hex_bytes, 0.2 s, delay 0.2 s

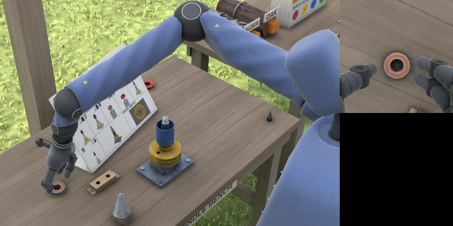R -362 1243 1201, -23 97 9, 37 0 93, 60, tips 0 -42 177, 15 40 178, -15 40 178. Base. Camera 1297, 0 62 78, 100 -1 0

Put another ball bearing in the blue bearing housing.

8097F88A27FF6F17FFA6A8008377FE8007CE7F68007CF7FF800800800
